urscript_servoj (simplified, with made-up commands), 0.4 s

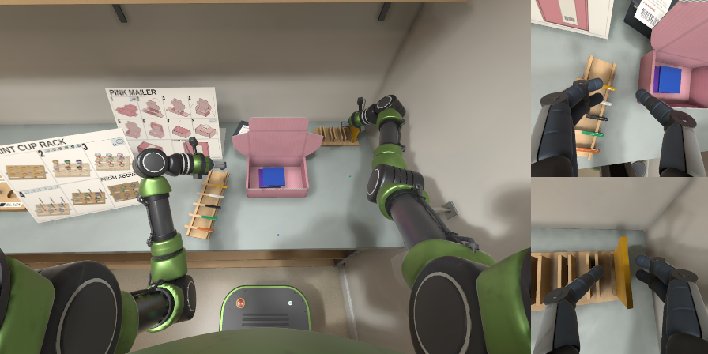R joints 19 47 42 38 -74 49, 822 -400 91, 58 -19 -79, 0 -97 24, 44, tips 0 -31 146, 12 30 147, -12 30 147. L joints 12 2 124 57 -98 94, 533 181 166, 47 -18 -86, 1 -98 21, 45, tips 0 32 145, 12 -31 146, -12 -30 146. Torso joints 629. Base. Head 0 58. Camera 104 -1 800, 53 0 -85, 0 -100 0
right: servoj([0.3232, 0.8274, 0.7417, 0.6613, -1.2971, 0.8555])
right: rq_move(165)
right: set_thumb([0.000, -0.031, 0.146])
right: set_index([0.012, 0.030, 0.147])
right: set_middle([-0.012, 0.030, 0.147])
left: servoj([0.2032, 0.0322, 2.1579, 0.9866, -1.7084, 1.6446])
left: rq_move(164)
left: set_thumb([0.000, 0.032, 0.145])
left: set_index([0.012, -0.031, 0.146])
left: set_middle([-0.012, -0.030, 0.146])
set_torso([0.629])
set_base([0.000, 0.000, 0.0000])
set_head([-0.0010, 1.0115])

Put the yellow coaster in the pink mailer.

right: servoj([0.3242, 0.8274, 0.7294, 0.6636, -1.2885, 0.8470])
right: rq_move(188)
right: set_thumb([0.000, -0.025, 0.146])
right: set_index([0.012, 0.025, 0.147])
right: set_middle([-0.012, 0.025, 0.147])
left: rq_move(163)
left: set_middle([-0.012, -0.031, 0.146])
set_base([0.000, 0.000, -0.0004])
